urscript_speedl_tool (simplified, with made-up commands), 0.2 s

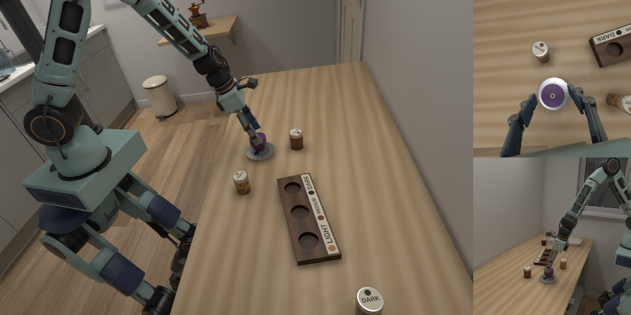R -44 536 805, 33 94 1, 0 1 -100, 76. Base. Camera 630, -12 61 78, 98 20 0

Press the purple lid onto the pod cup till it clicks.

speedl(in_tool([-0.019, -0.003, -0.162, 0.00, 0.00, 0.00]), a=5)
rq_move(115)
set_base([0.000, 0.000, 0.00])
